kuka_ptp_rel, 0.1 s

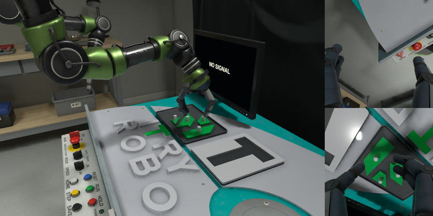R joints 34 6 89 -35 -75 -116, 423 -529 97, 0 0 -100, 8 100 0, 52, tips 0 -35 146, 12 33 147, -12 34 147. L joints -29 42 39 20 -116 32, 545 -78 134, 0 0 -100, -100 0 0, 126, tips 0 75 145, 12 -74 147, -12 -74 147. Torso joints 769. Camera -307 -676 459, 85 31 -42, 32 -95 -5

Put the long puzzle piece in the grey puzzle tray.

R: PTP_REL {A1 -0.47, A2 -1.63, A3 3.50, A4 0.07, A5 -1.81, A6 -0.71}
R: GRIP(52.4)
L: PTP_REL {A1 0.00, A2 0.06, A3 -0.13, A4 -0.01, A5 0.05, A6 -0.02}
